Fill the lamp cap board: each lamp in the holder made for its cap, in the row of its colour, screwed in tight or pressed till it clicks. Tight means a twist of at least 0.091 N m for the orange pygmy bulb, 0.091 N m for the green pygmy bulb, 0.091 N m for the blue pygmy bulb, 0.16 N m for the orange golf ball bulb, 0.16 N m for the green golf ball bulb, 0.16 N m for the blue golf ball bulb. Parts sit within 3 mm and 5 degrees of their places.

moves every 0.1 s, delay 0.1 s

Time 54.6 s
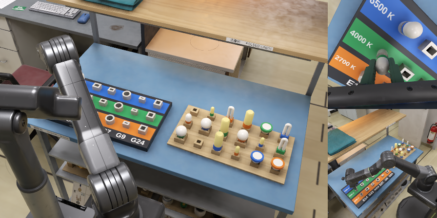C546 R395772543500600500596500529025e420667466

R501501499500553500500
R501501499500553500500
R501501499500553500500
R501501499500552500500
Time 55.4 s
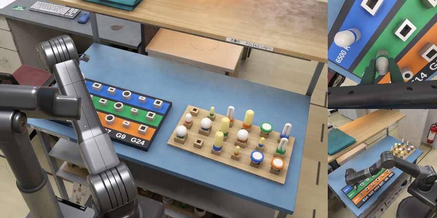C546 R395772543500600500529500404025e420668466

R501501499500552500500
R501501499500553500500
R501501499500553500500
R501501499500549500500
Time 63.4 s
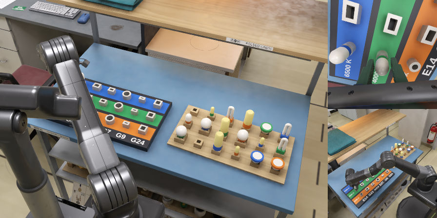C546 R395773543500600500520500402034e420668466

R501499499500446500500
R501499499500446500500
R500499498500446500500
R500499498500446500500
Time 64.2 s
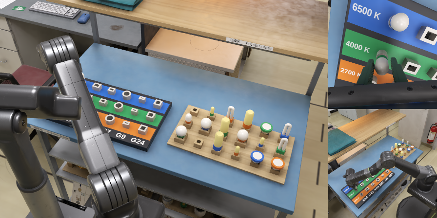C546 R396773543500600500598500518034e420668466

R500498499500446500500
R501499499500446500500
R501499499500446500500
R501499499500445500500
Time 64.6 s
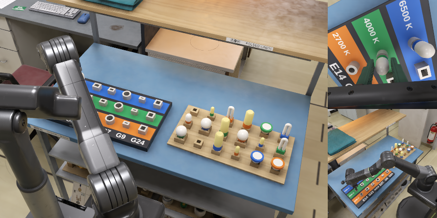C546 R396773543500600500545500589034e420668466

R500499498500445500500
R500499498500446500500
R500499499501450500500
R501499499501469500500
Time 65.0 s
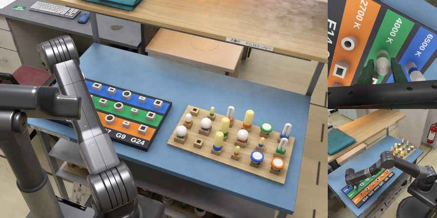C546 R395773543500600499474501597034e420668466

R501499499500489500500
hold
R501499499500500500483
hold
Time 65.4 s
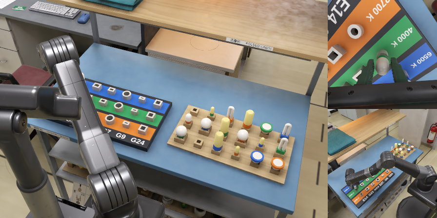C546 R396773543500600500448500586034e420668466

hold
hold
hold
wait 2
R500499498
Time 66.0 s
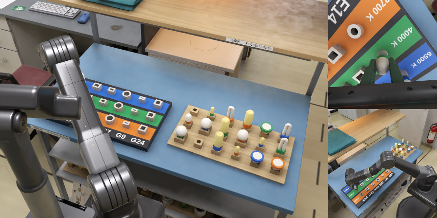C546 R396773543500600500448500586025e420668466

R500499498500504500500
R500499498500523500500
R500499498500543500490
R500499498500552500500
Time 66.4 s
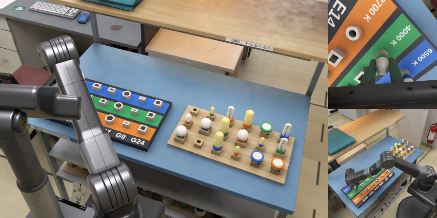C546 R396773543500600500462500592025e420668466

R500499498500554500500
R500499499500555500500
R500499499500555500500
R500499499500555500500
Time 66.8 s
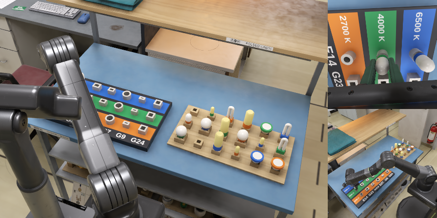C546 R396773543500600500550500587025e420668466

R500499499500555500500
R501499499500554500500
R501499499500554500500
R501499499500555500500
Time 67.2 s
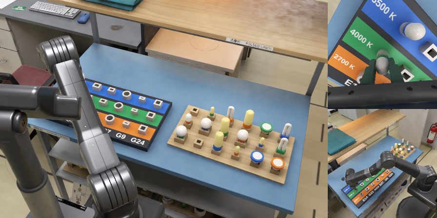C546 R395773543500600500595500532025e420668466

R501499499500555500500
R501499499500554500500
R501499499500554500500
R501499499500555500500
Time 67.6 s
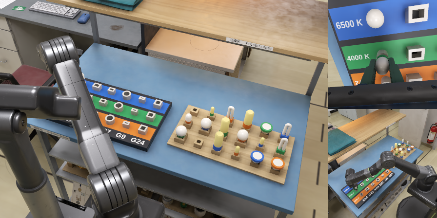C546 R395773543500600500588500452025e420668466

R501499499500555500500
R502499499500555500500
R502499499500554500500
R502499499500554500500
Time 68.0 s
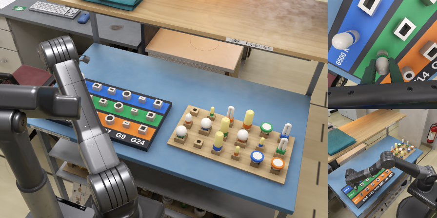C546 R395773543500600500524500403025e420668466

R502499498500555500500
R502499498500555500500
R502499498499551500510
R502499498499530500500
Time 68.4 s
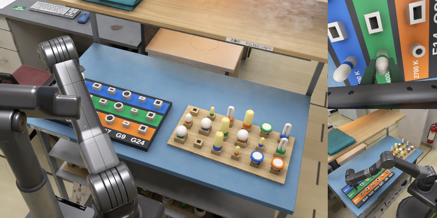C546 R395773543500600500445500417025e420668466

R502499498500509500500
hold
hold
hold
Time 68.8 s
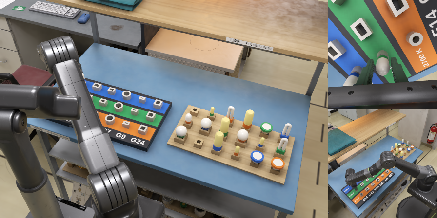C546 R396773543500600500425500434035e420668466

hold
hold
hold
R500499499500477500500
R500499499500454500500
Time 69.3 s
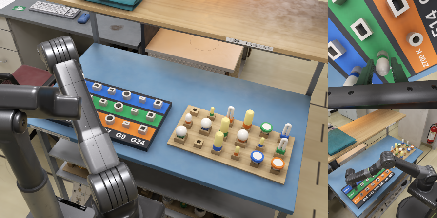C546 R396773543500600500428500431035e420668466

R500499498500445500500
R501498498500445500500
R501498499500445500500
R501499499500445500500
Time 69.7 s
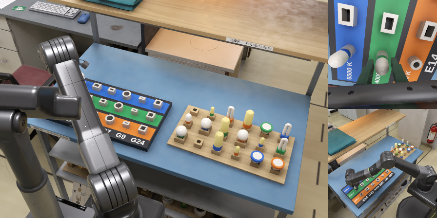C546 R396773543500600500501500400035e420668466

R501499499500445500500
R500499499500445501500
R500499499500446500500
R501499499500446500500
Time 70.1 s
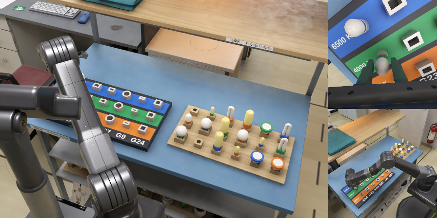C546 R396773543500600500581500442035e420668466

R501499498500445500500
R501499498500445500500
R500499499500445500500
R500499499500445500500
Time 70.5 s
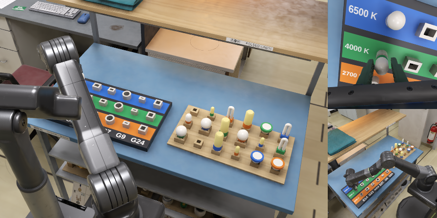C546 R396773543500600500599500511035e420668466

R501499499500445500500
R501499499500445500500
R500499499500445500500
R500499498500445500500
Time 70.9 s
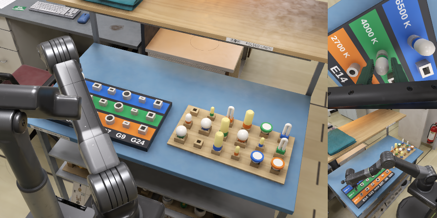C546 R396773543500600500559500581035e420668466

R501498498500445500500
R501498499501446500500
R501499499501446500500
R500499499500449500500
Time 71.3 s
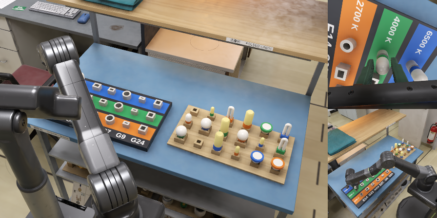C546 R396773543500600500480500598035e420668466

R500499499500468500500
R501499499500489500500
hold
R500499499500500500482
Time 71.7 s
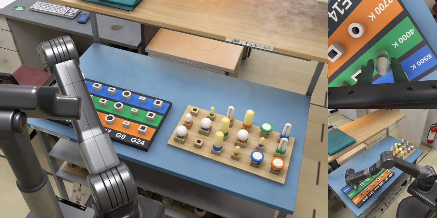C546 R396773543500600500444500583035e420668466

hold
hold
hold
hold
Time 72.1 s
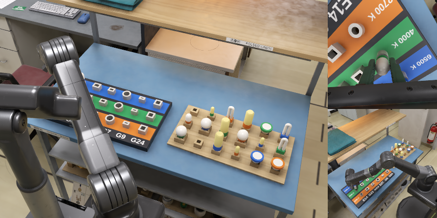C546 R395773543500600500444500583025e420668466

hold
R501499498500504500500
R501499498500523500500
R501499499500544500500
R501499499500553500500
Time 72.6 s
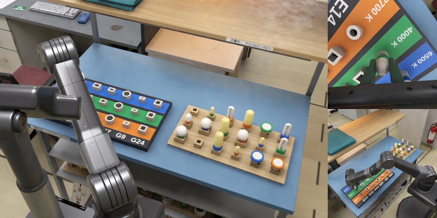C546 R395773543500600500466500594025e420668466

R501499499500555500500
R501499499500555500500
R501499499500555500500
R501499499500555500500
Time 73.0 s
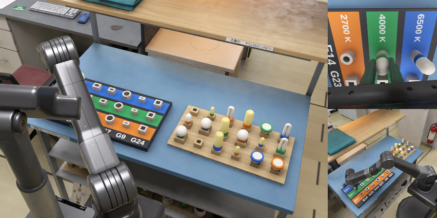C546 R395773543500600500537500593025e420668466

R501499499500555500500
R501499499500555500500
R501499499500555500500
R501499499500556500500
